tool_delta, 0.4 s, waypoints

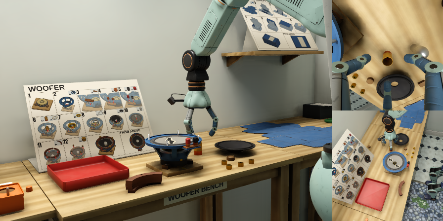R 104 241 1167, 0 100 1, 59 -1 81, 78, tips 0 -47 146, 41 23 146, -41 23 146. Base. Camera 321, 0 14 99, 100 3 0

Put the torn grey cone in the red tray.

R499466414472503479501t500500500i500500500m500500500 B500500500
